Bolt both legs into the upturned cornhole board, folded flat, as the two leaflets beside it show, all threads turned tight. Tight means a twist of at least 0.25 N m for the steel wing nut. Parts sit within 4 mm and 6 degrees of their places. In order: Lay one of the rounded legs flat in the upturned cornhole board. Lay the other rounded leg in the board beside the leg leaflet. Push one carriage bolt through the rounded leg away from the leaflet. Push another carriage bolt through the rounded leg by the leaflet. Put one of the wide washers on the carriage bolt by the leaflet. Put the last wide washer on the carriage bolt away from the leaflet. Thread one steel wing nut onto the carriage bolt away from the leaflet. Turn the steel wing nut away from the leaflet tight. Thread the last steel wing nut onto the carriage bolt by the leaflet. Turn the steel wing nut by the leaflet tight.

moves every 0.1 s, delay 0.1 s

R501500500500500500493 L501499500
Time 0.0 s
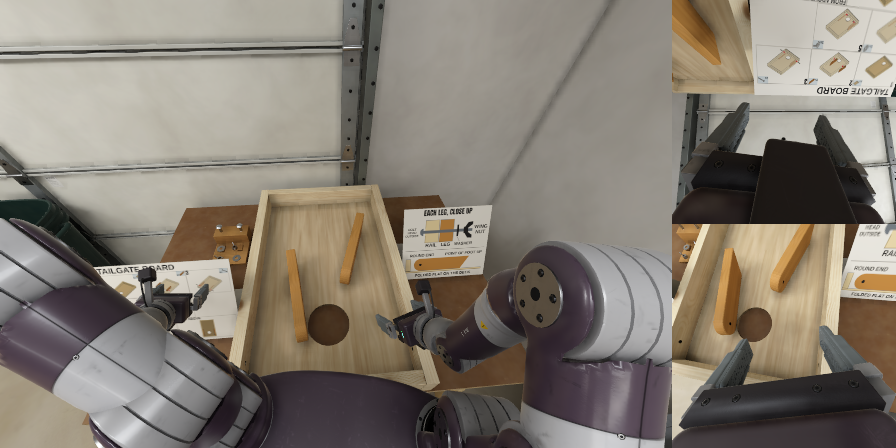C547 R537660321476576560593501536094e550548273 L400648332482561577402482491094e430547277

R500501505499501501500 L505500503499502500500
R498502512498501502479 L513501508499505500500
R494504525496502503500 L525501516498510500500
R491507541494504505487 L537502523497515500500
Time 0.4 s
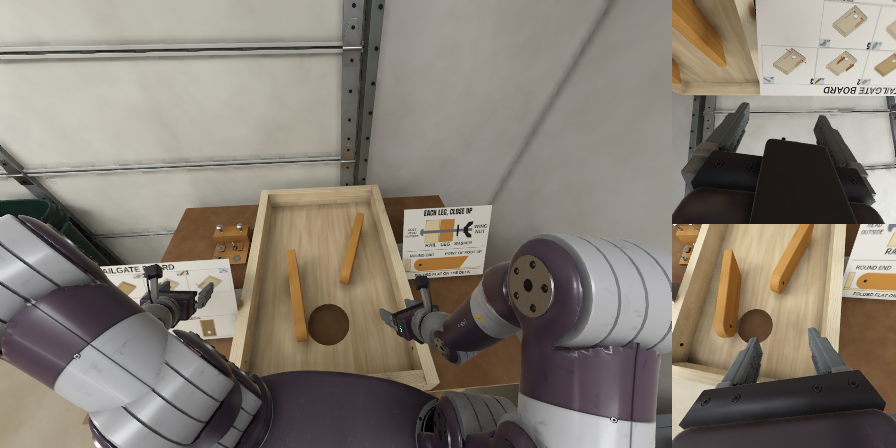C547 R536661326475577559594503535066e550549276 L404648335486562577402482496094e431547278

R489511551492506506500 L545500525499518500500
R488514556491507505500 L549497524502518500500
R488515557491507502500 L541496518503515499500
R488517557492507499500 L529497511503511499500
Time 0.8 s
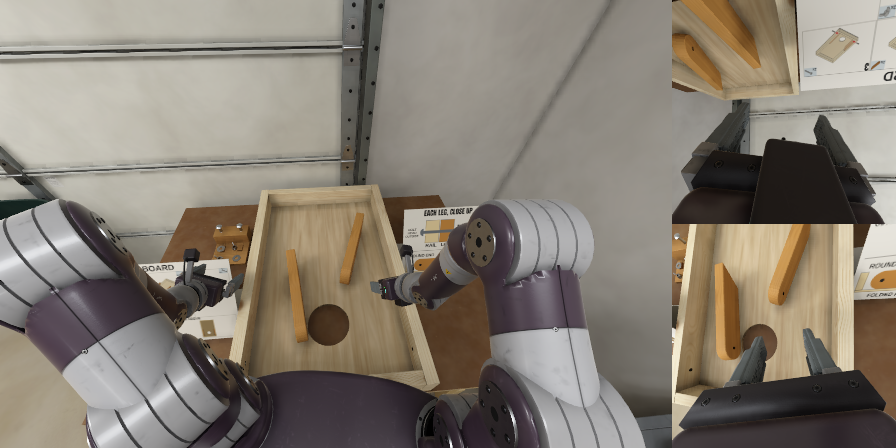C547 R530667351475583550596515524052e546555297 L424648346506563578404481523094e436547283

R488518557494508497500 L516498505502507499500
R488519557496510495500 L507498501
R488520556498512493500
R488521556501513492500
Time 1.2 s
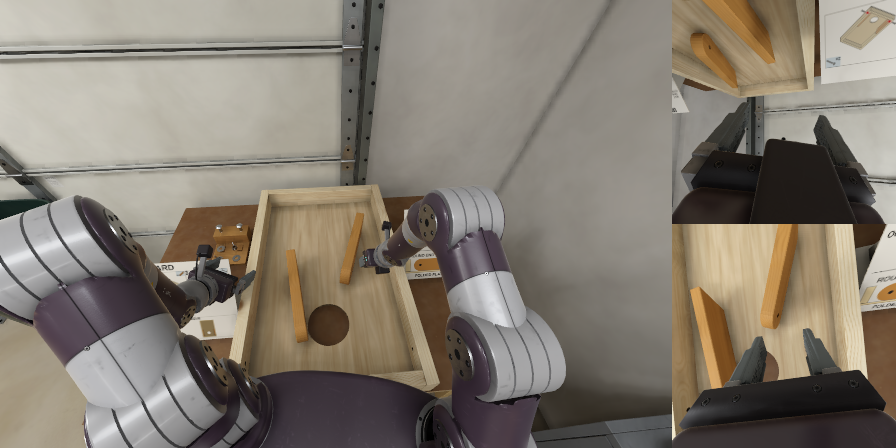C547 R525677376488588545599509508052e538567313 L429647347511561578406482528094e437547284

R488523556504513492500e479555514 L500499499e499500501
R488524555507514492500e489532508 Le499500502
R489528555514515493500
R488531557522514494500
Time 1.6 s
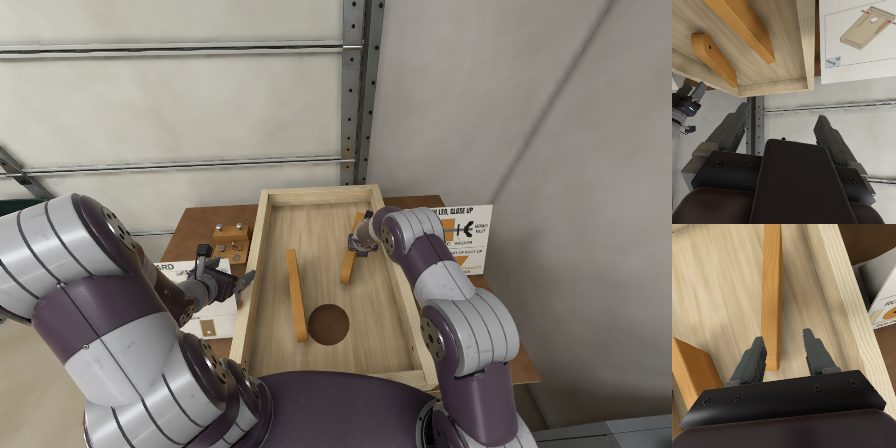C547 R520689401508584554599498487052e528592322 L429647348512561578406482528094e437547284

R490526546524511496500
R493517531521507498500e493573488 Le500500501
R496509517514504499500
R499503506507501500500
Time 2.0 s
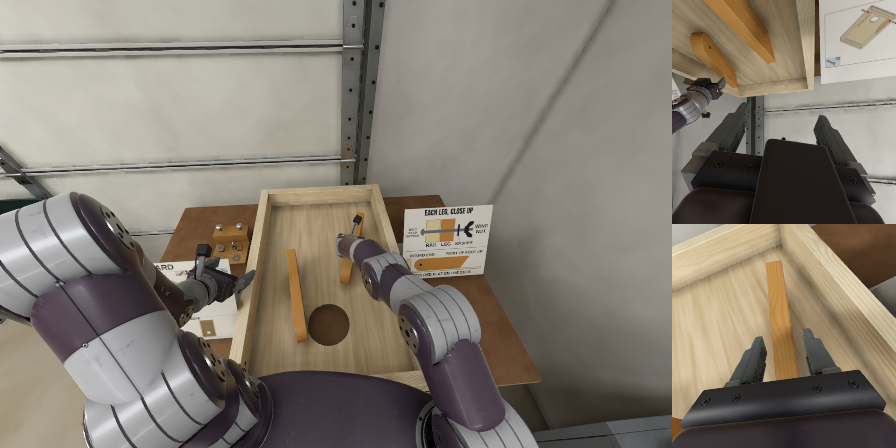C547 R517697416520566572597499475052e524620320 L429646347512561578406482528094e437546284

hold
hold
R501499499501500500500
hold
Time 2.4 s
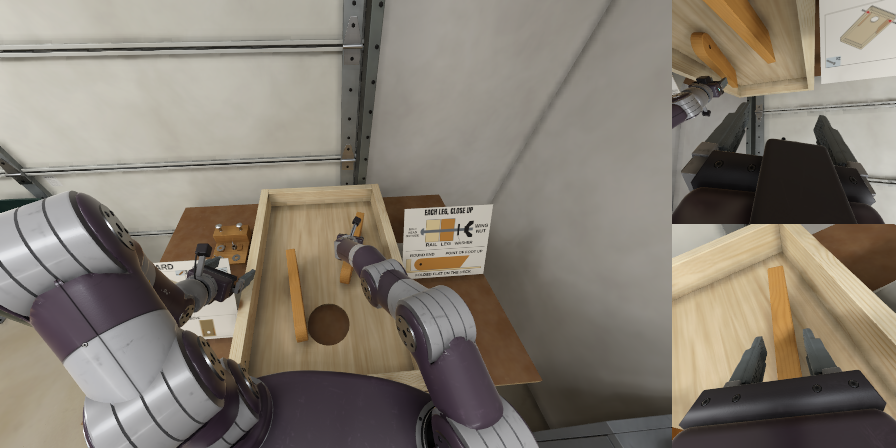C547 R516698416519565574597500475052e524621319 L429646347512561578406482528094e437546284

hold
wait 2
R502498498 L502498498
hold
hold
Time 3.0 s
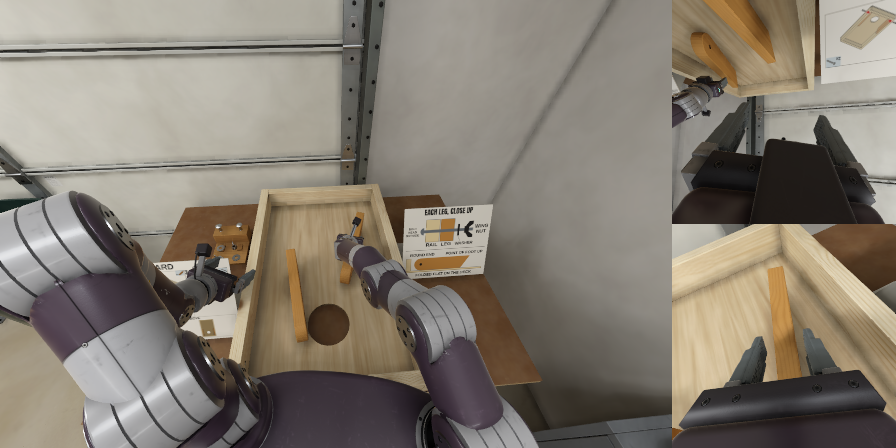C547 R517697416519564574597500475052e525621319 L429646347512561578406482528094e437546284

hold
R501507504
R501514508
R502518508500500501500
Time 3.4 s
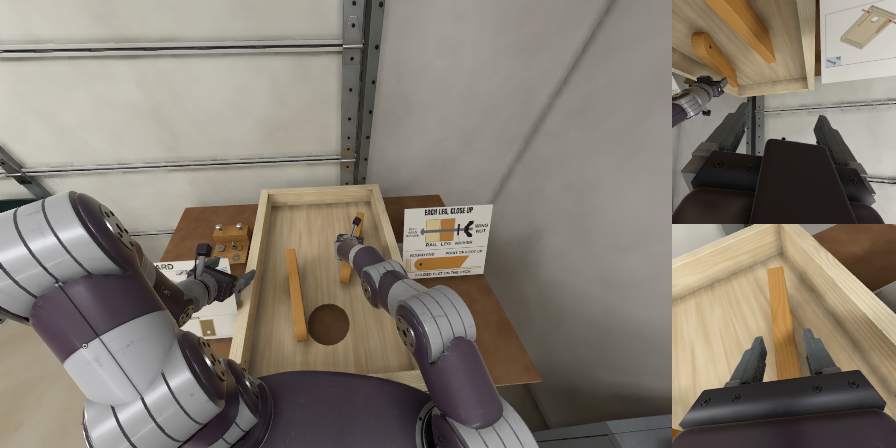C547 R517700418519564574597500475052e525625321 L429646347512561578406482528094e437546284

R502518507
R501513505
R501507502501500500468 L501499498
R501503500
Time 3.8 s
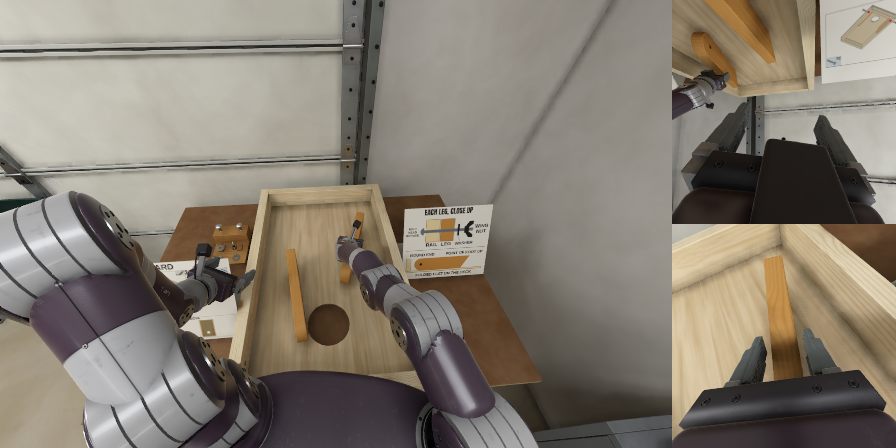C547 R517706421519565574597501474052e525632322 L429646347512561578406482528094e437546284

hold
hold
R501499499
R501493499
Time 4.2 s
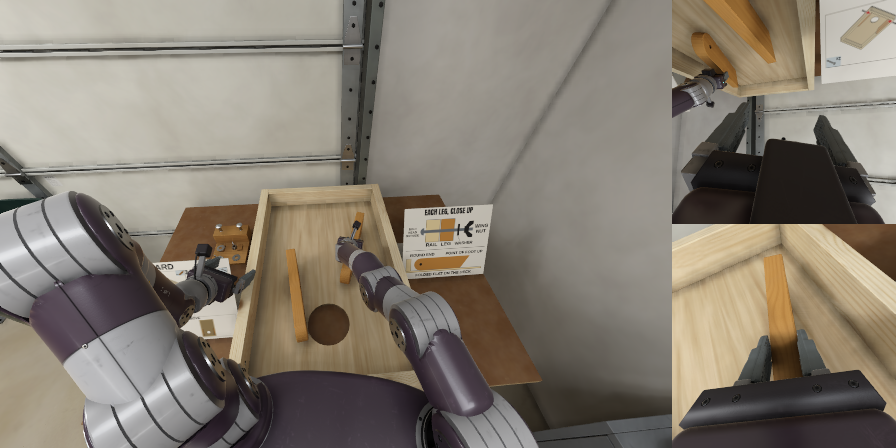C547 R517707421519564574597501474038e525633322 L429646347512561578406482528094e437546284

R503485499500499500500
R509470501498495501500
R518460499496490501500
R530455497494485501500
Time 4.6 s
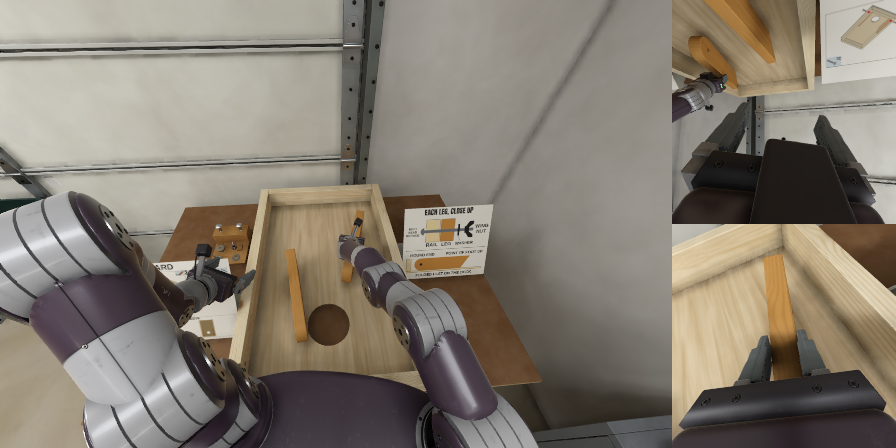C547 R520700420514567573598501481038e529619322 L429646347512561578406482528094e437546283

R540456493493481501500
R545459484496478502500
R545464474499478502500
R543470464502482502500
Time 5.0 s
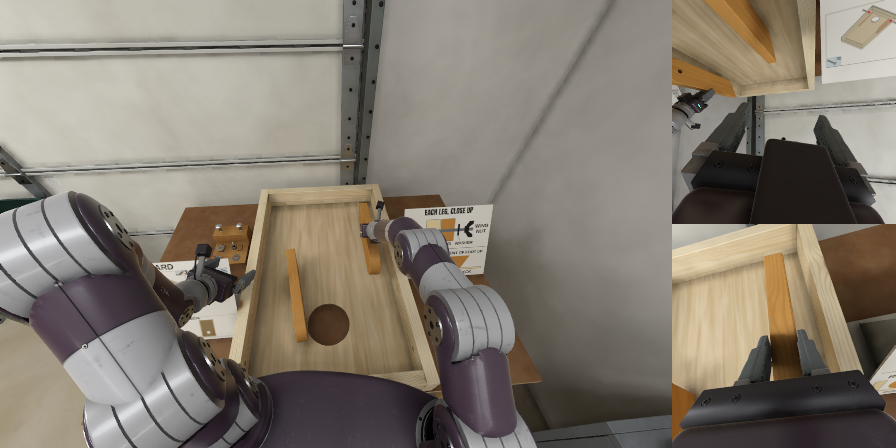C547 R534685416493573568600503508038e542598323 L429646347512561578406482528094e437546283

R540474458504486502500
R537478454505490502500e528478469
R536482451505494501500e524481466 Le499499503
R536488449505499500500e518487461
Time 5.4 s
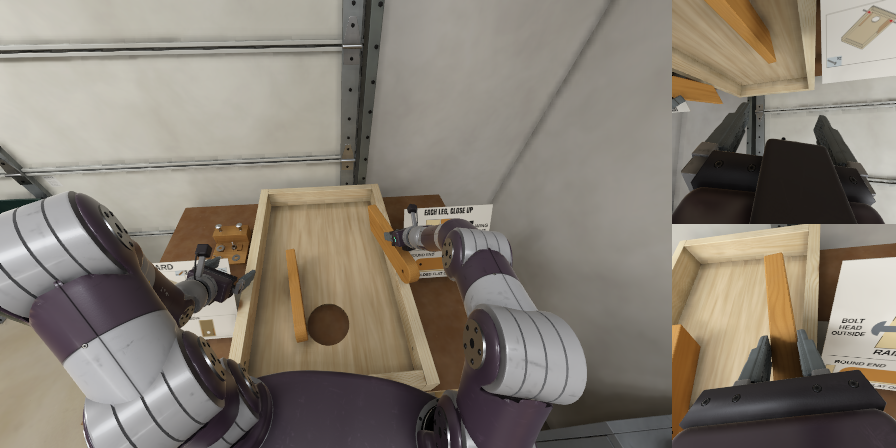C547 R553673396473568568594505533038e560584306 L429646347512561578406482528094e436546284

R537493448505503499500e514491460 Le501501500
R540496450505507497500e511489466
R544498453504510494500e510487473 Le501501500
R548500459502513491500e509488479
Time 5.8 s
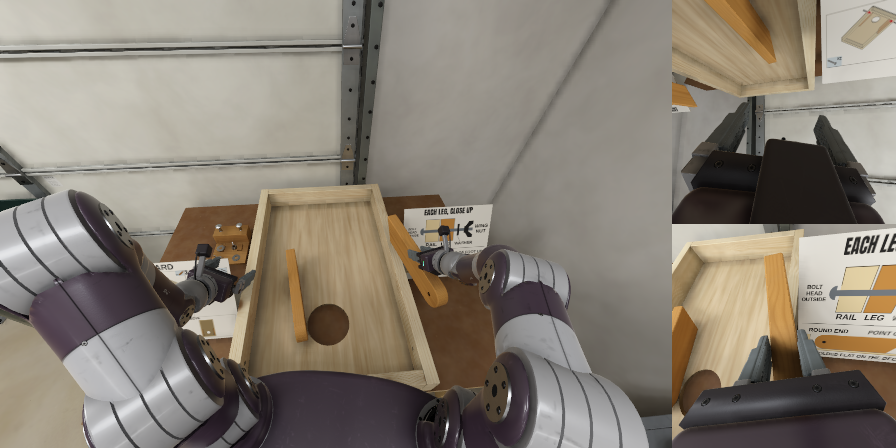C547 R570672373480563575596499527038e565580290 L429647347512561578406482528094e436546285

R549501465501514489500e508491484
R538500476501512490500e507492492 Le502501498
R524500485500508493500e505496496
R512498492500504497500e502499497
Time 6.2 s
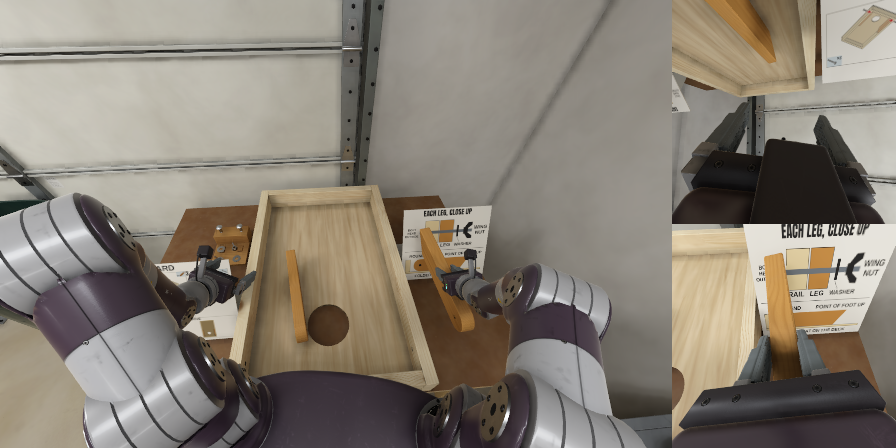C547 R588673360503563577598484509038e567577285 L429647347512561578406482528094e436547284

Re501499499
hold
hold
R501497499
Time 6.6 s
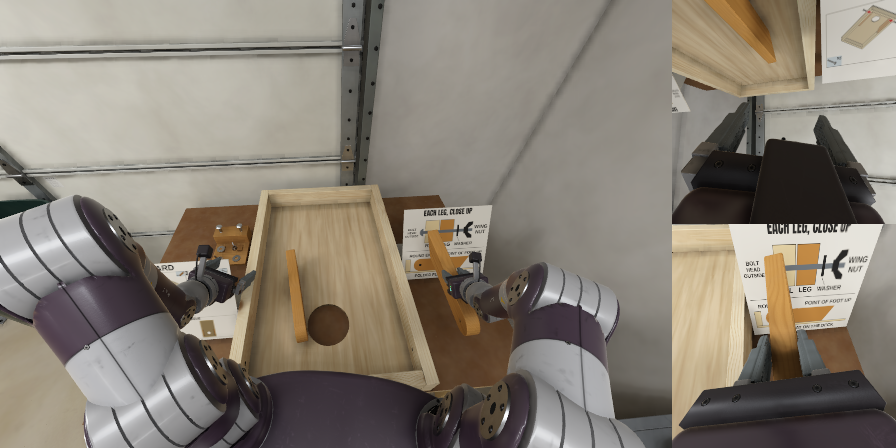C547 R590673359506563577598483507038e568577285 L429647347512561578406482528094e436547284

hold
B498503501
B494510504
B488520509
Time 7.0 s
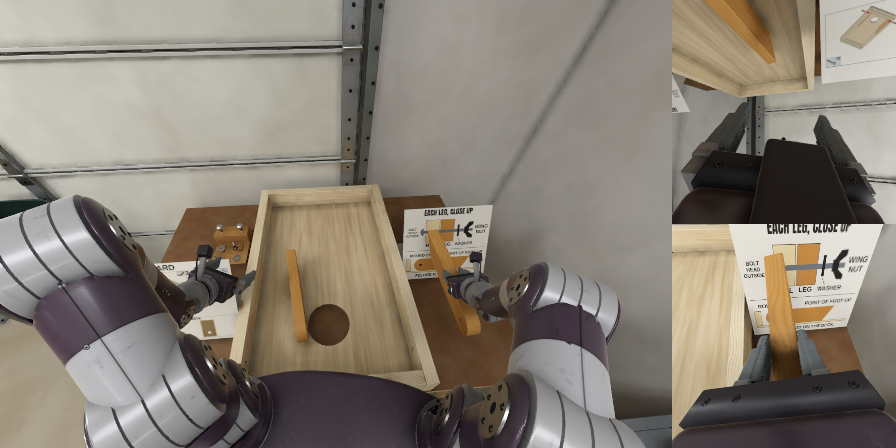C547 R590673359505563577598484507038e566577284 L428647347511561578406481528094e435547283

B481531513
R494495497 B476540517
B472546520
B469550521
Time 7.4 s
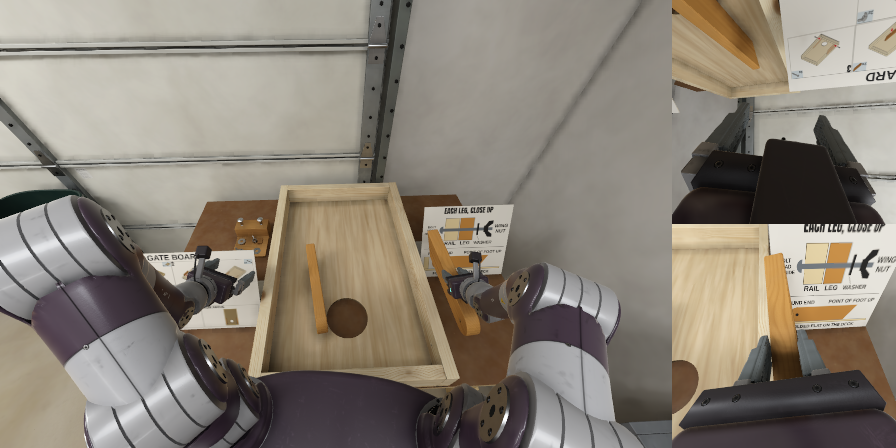C547 R590673359506563577598483507038e567576284 L428647347512561578406482528094e436547284

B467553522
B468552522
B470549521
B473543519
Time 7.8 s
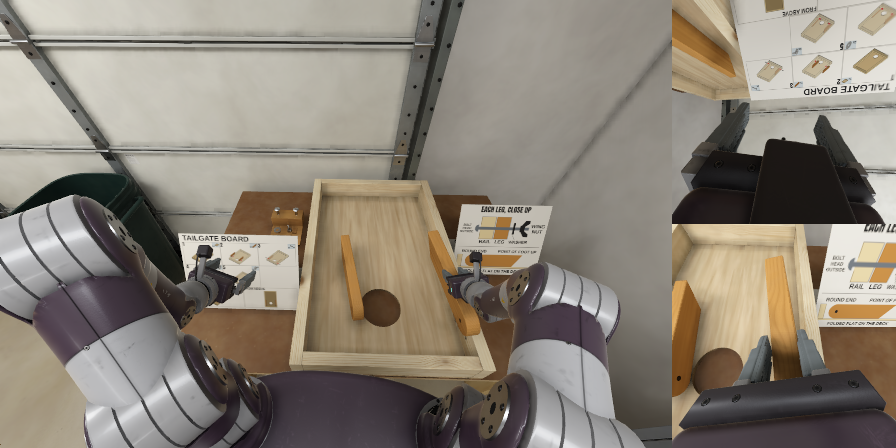C547 R591672360506563578598483506025e572577286 L429647347512561578406482528094e440547286

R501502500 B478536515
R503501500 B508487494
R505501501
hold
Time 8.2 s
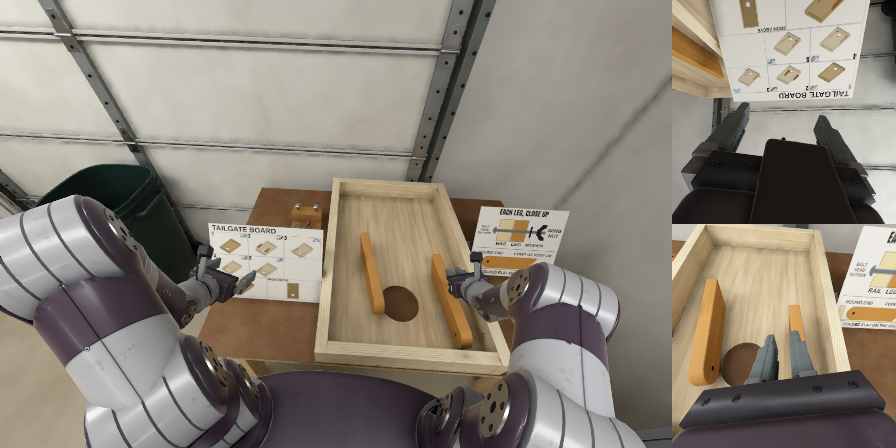C546 R597670362507562578598481506020e579578291 L434647350513560579405483528094e448547290

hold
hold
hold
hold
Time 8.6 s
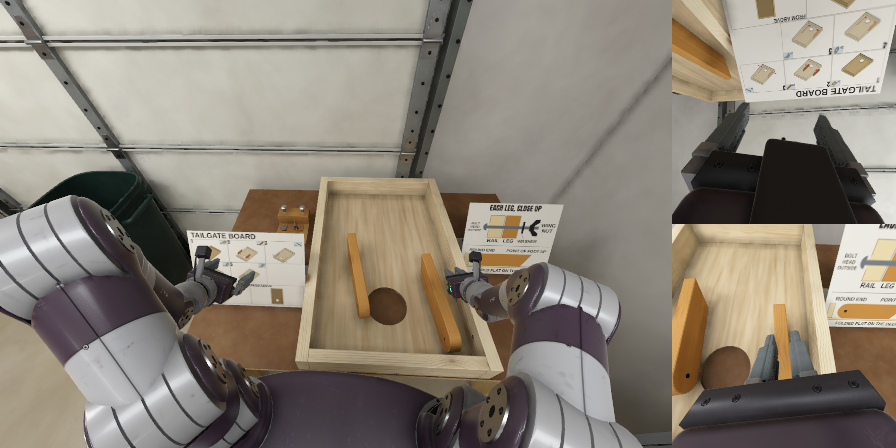C547 R588673358506563577598483507020e565576283 L427647346511561578406482528094e433547283

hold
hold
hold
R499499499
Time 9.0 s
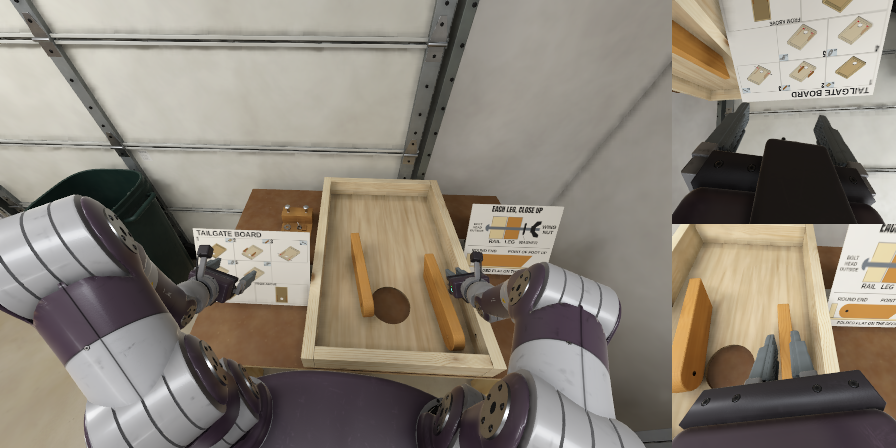C547 R590673359506563577598483507020e566577284 L429647347511561578406481528094e435547283

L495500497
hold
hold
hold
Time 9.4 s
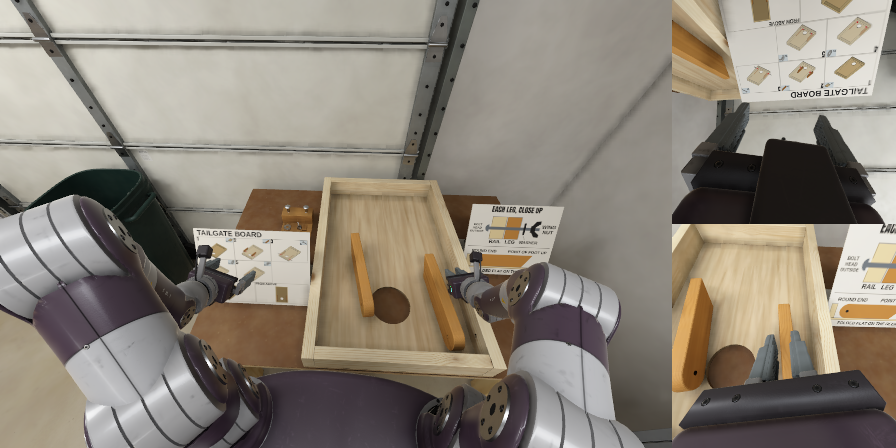C547 R591672359506563577598483507020e568576285 L429647348512561578406482528094e437547285

R503508500499500502509 L506501502500505503492
R504517498498500504532 L510503503500513506471
R506528496497500507500 L518506506500524510500
R507537495497500509500 L526509508500533514487
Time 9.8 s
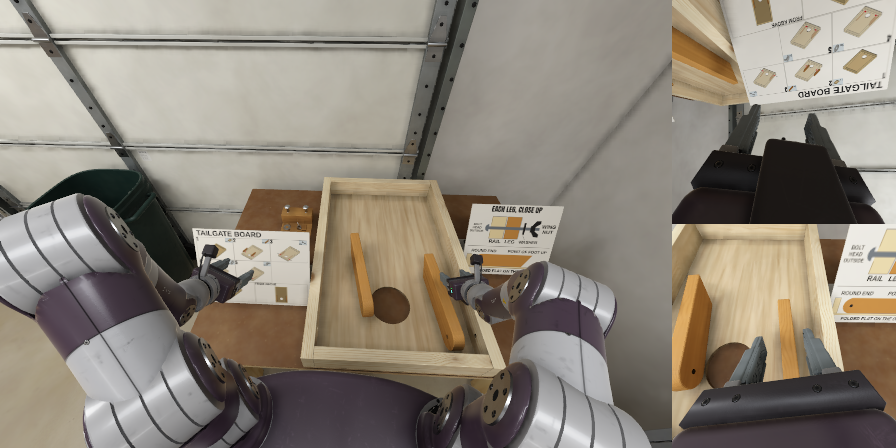C547 R592680359502566576599489507052e573581289 L433649349521563575415474546065e435548287

R507541493499502508500 L530512508501538517500
R506539491501504506500 L531513507502542518500
R504529492502504504500 L529512506504543517500
R502518493502503502500 L527512505506543516500
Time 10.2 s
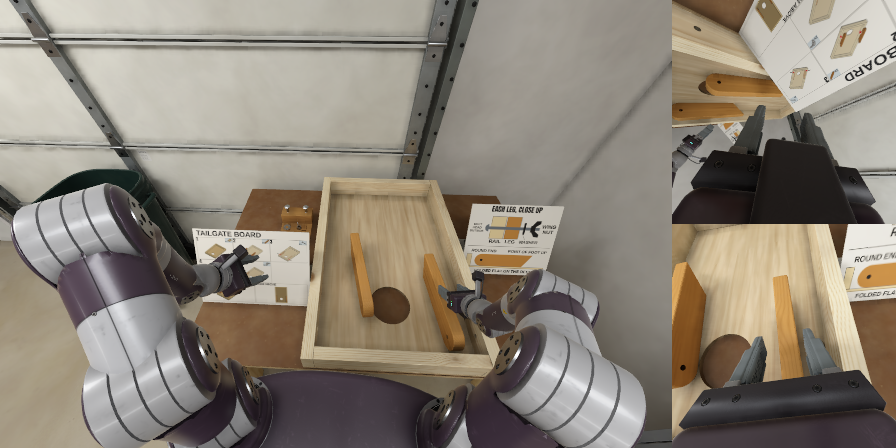C547 R594696356498565576600500504052e579594292 L446655353544570556467455583052e434551296

R500508496 L528513504507543516500
R500501498 L527513503507543515500
L527513503507544514500
L526513503508543513500
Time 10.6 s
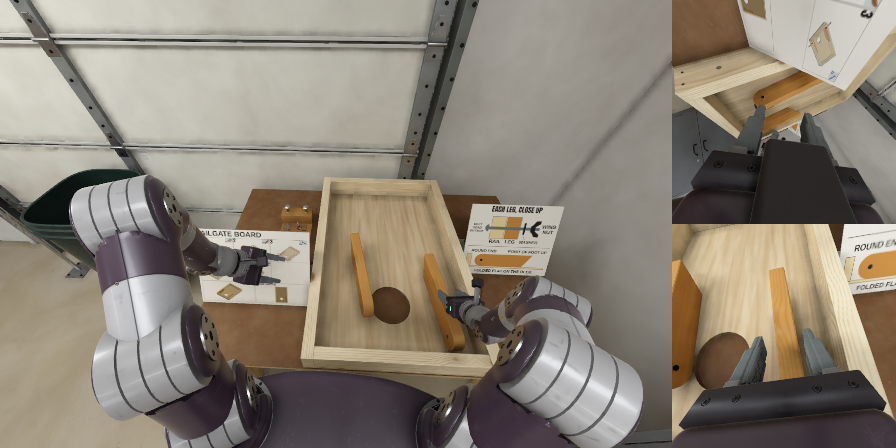C547 R595699355498565576600500502052e580597292 L459661355555578529535446577052e438556306

L525513504508543513500
L523513503508543513500
L522514503508543513500
L520514504508543514500
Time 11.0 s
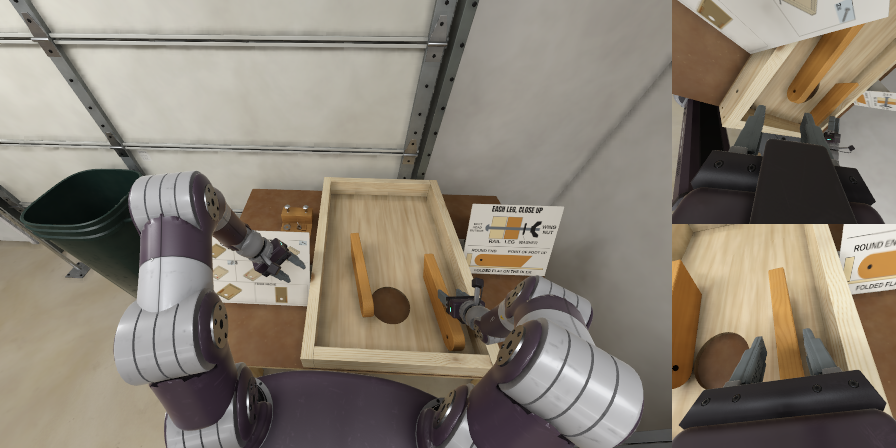C547 R595699355499565576600500502052e580597292 L470668357549587503583452528052e446561316

L519514505508542515500
L518515506508542515500
L517515508509542515500
L517514509509542515500
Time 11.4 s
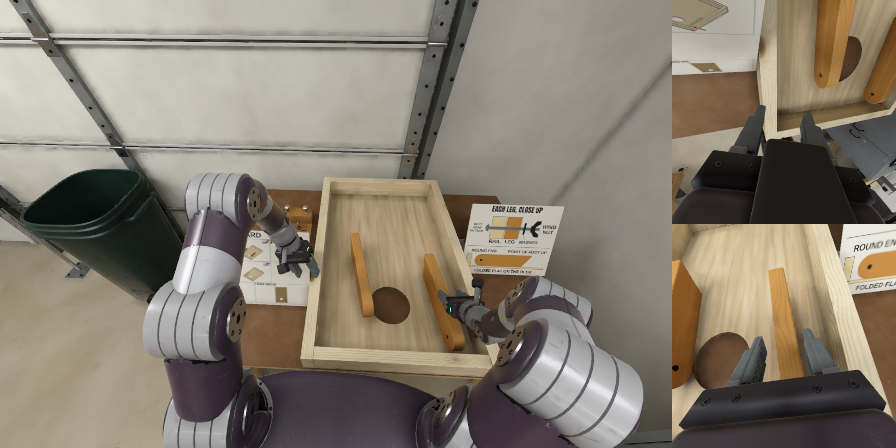C547 R595699355499565576600500502052e580597292 L478675360524597490590474464052e459566322

L518513510509542516500
L518514511510541516500
L518514512510542516500
L519513512509542516500
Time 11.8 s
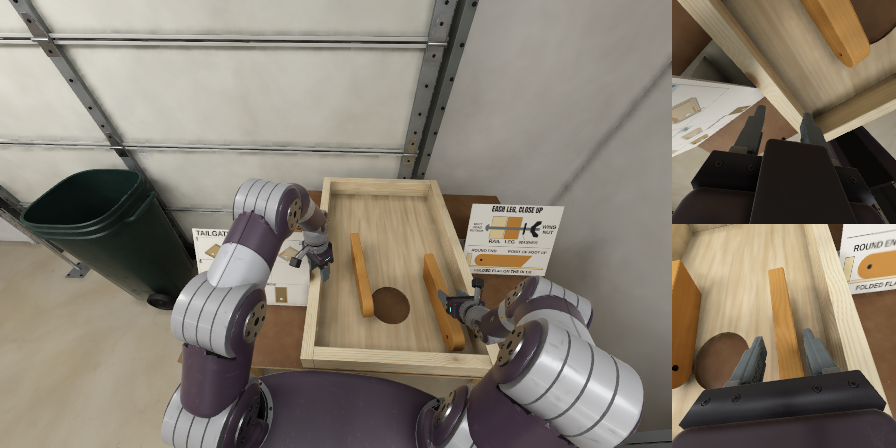C547 R595699355499565576600500502052e580597292 L487681365494600498551501414052e474572323

L520513513509542516500
L521513514509541516500
L522513515509542515500
L523513515509543515500
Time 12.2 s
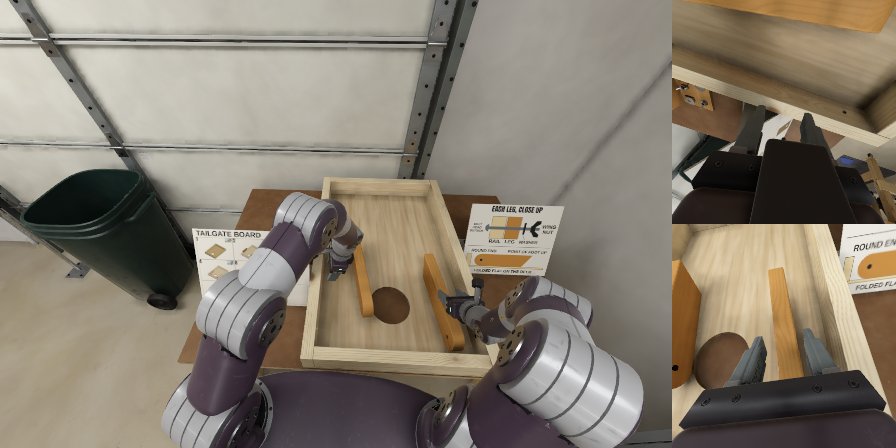C547 R595699355498565576600500502052e580597292 L497687372476595521486518403052e488580322

L524512515508542516500
L526512516508542516500
L527513515508542515500
L528513514508542515500
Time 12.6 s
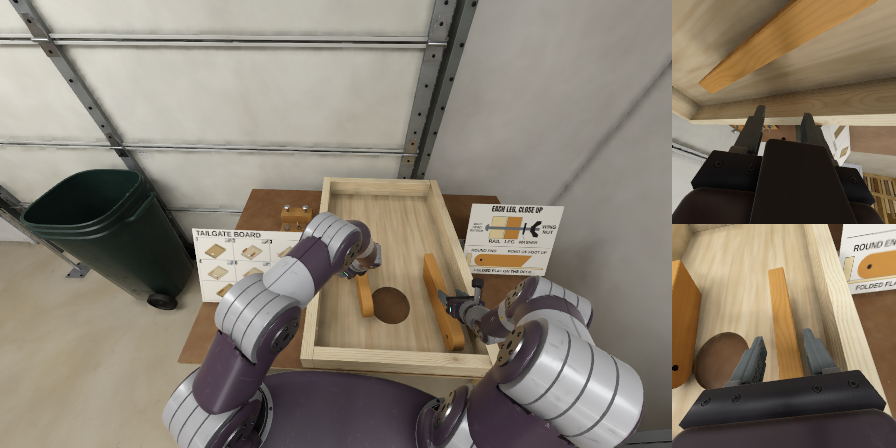C547 R595699355498565576600500502052e580597292 L508692378476586545432518429052e495587319

L528512512507541515500
L527511510506537513500
L520508507505528510500
L511505504504518506500
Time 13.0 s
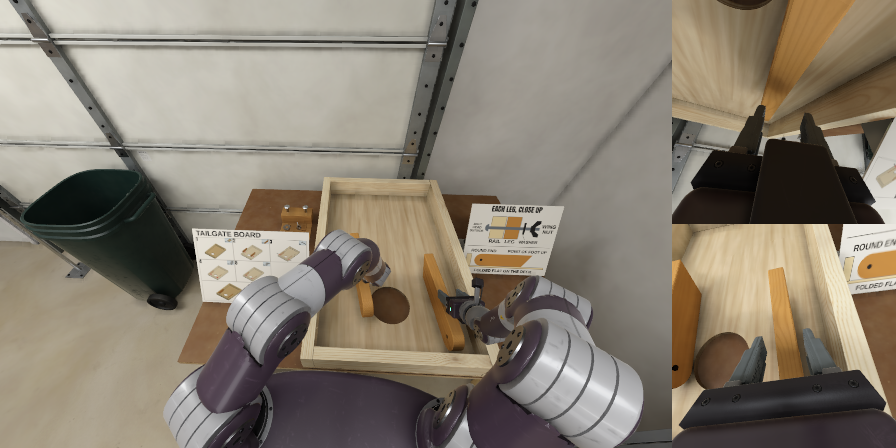C547 R594699355498565576600500502052e580597292 L522698384491576565401502485052e501598317

L504502501502508502500
L499500500501502500500
hold
hold
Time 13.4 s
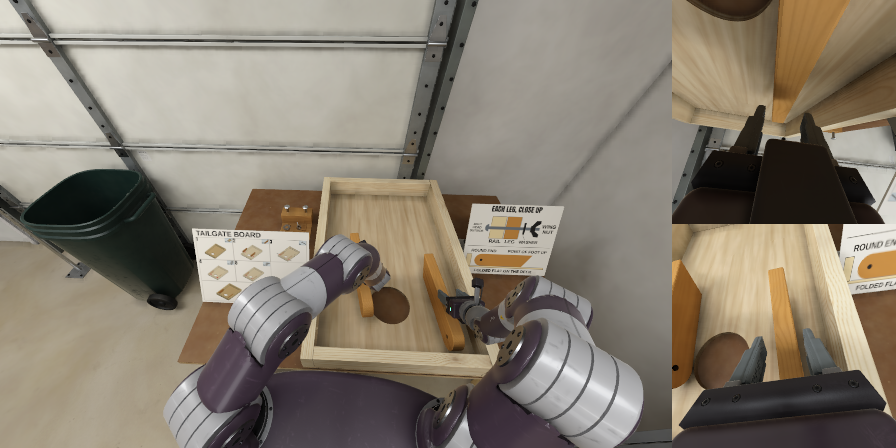C547 R594699355498565576600500502052e580597292 L523699384495574567400499493052e501599317

L498499499
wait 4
R497499499 L497499499
L496499499
hold
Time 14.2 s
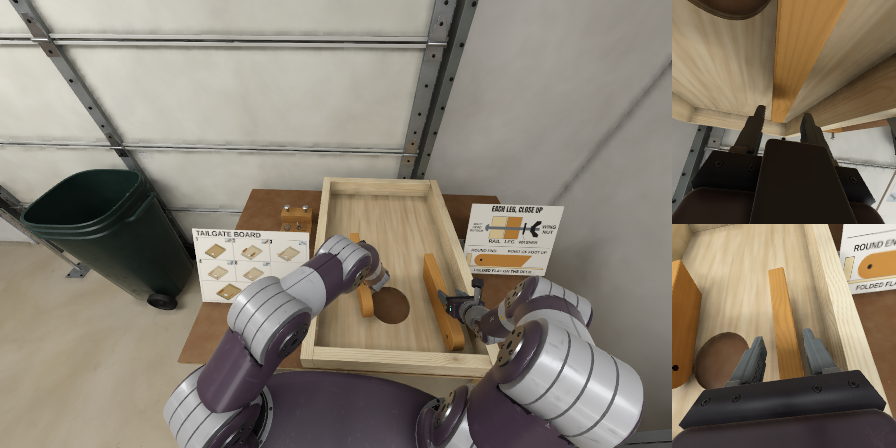C547 R594699355498565576600500502052e579597292 L523699384495574567400500492052e500599317

hold
hold
R499507504 L500504502
R499515508500499501500 L500510504
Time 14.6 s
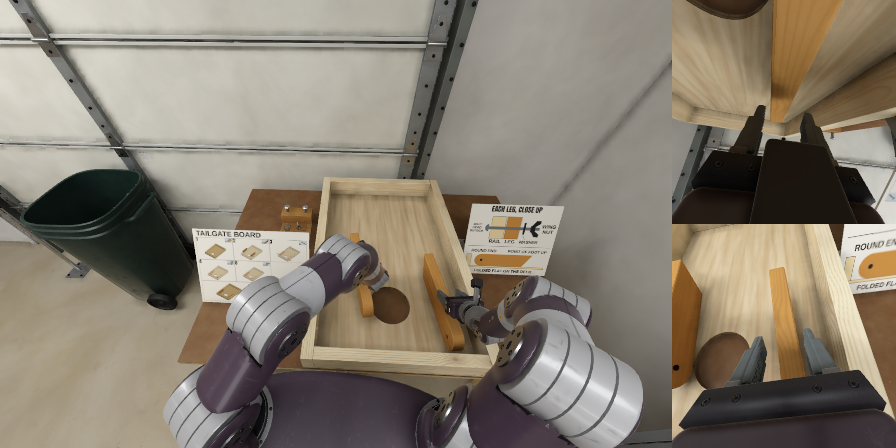C547 R594700356498565576600500502052e580598293 L523700385494574567400500492052e500600317

R499518508 L500515507500499499500
R499517507 L501518507
R499513504 L500516505
R499507502500500499468 L499512503
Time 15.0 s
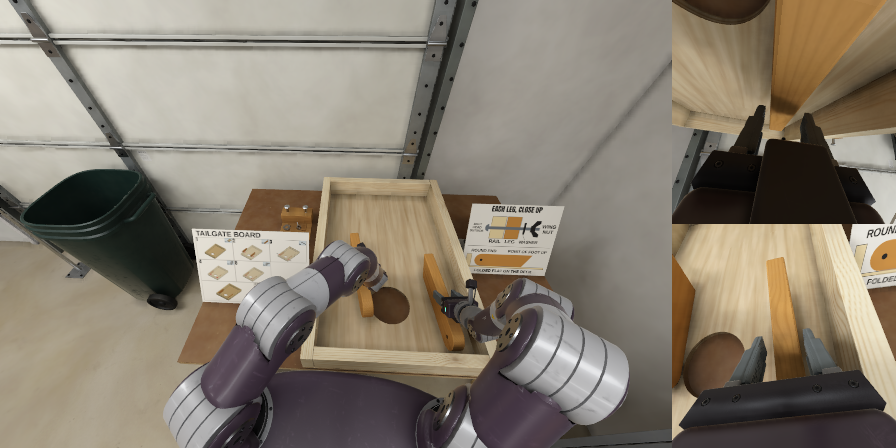C547 R594708359497565576600501503052e581606296 L523707388494575566400500491052e500607319

R499502500 L499508502
L498505501501500500468
hold
hold
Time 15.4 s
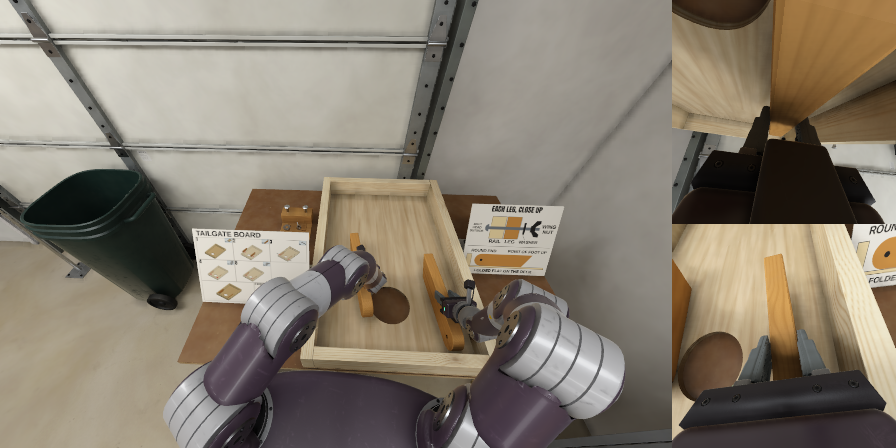C547 R594709359497565576600501503038e581607296 L523710389494574567400500491038e501611320

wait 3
R499498499
R499493499
R499486499500501500500 L499499499
R504479502501504499500 L499494499
R508478503501506498500 L497488498
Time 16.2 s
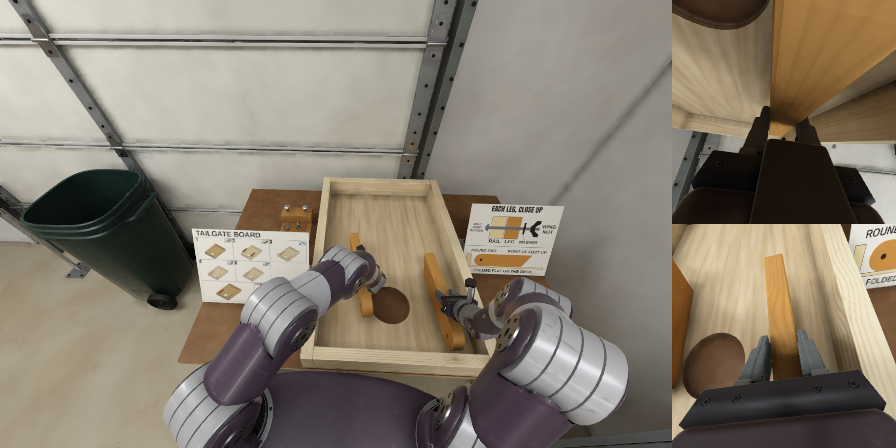C547 R595704359500565576600500500038e579602295 L523710388494574567400500491038e500610319

R512485502501505493500 L492481494
R514494501501504488500 L484480486500500500500
R511499499500502489500 L471485474500502502500
R506499498499500492500 L460492465500504505500
